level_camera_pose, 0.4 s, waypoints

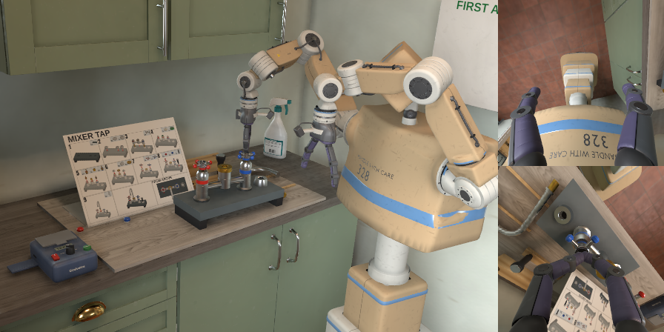R 26 638 1851, 1 100 0, -10 1 -99, 0, tips 0 -2 142, 0 6 146. L 222 558 1448, 0 100 0, -46 0 89, 126, tips 0 75 146, 0 -74 147. Base. Camera 864, 2 35 93, 100 -6 0
R507660713501600500490501401000t500500500i500500500 L555640612500600500454500589126t500500500i500500500 B500500500

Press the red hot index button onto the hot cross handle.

R507654713500600500489501401000t500496500i500491493 L556639612500600500454500589126
